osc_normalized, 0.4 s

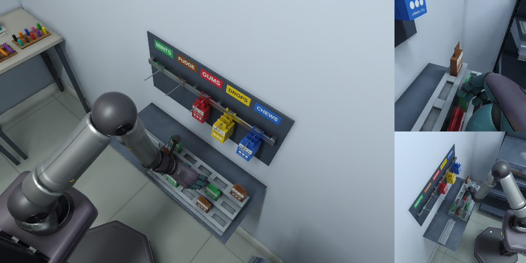R 448 -311 146, 52 -14 -84, -26 -97 0, 67, tips 15 6 124, 22 88 126, 4 88 126, -13 88 122, -28 89 109. Base. Camera 6 -471 1144, 52 20 -83, 42 -91 4

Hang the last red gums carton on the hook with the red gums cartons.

[0.010, -0.002, -0.111, 0.000, 0.000, 0.000, -0.40, 0.000, 0.000, 0.000, 0.000, 0.000, 0.000, 0.000, 0.000, 0.000, 0.000, 0.000, 0.000, 0.000, 0.000, 0.000, 0.000, 0.000, 0.000]
